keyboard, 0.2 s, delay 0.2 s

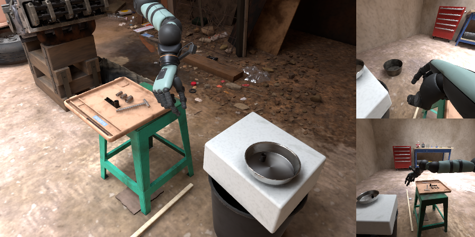R 4 511 744, 40 88 -25, -56 2 -83, 16, tips 15 25 125, 22 68 126, 5 44 74, -11 40 66, -27 38 59. Base. Camera 996, 0 59 80, 100 0 0

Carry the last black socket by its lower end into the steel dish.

> a40 f2 w25 e4 x1
